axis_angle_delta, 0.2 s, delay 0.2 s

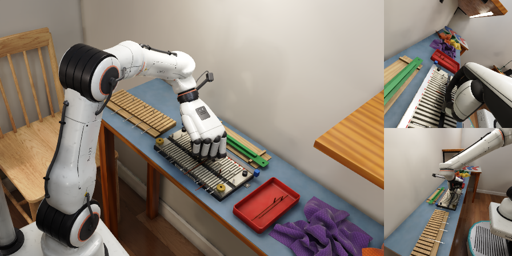R 528 24 47, 0 -8 -100, -4 -100 8, 0, tips 25 57 154, 27 75 156, 9 62 90, -14 59 80, -31 59 73. Base. Camera -182 -648 936, 53 57 -62, 77 -63 8

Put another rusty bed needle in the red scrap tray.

position: 0.0 0.0 1.5; rotation: -0.48 0.86 -0.15 0.2; thumb: 0.1 0.5 -0.3; index: 0.1 -0.5 -0.3; middle: 0.0 0.1 -0.1; ring: -0.1 0.2 -0.1; little: 0.1 0.0 0.0
base: 0.0 0.0 0.0
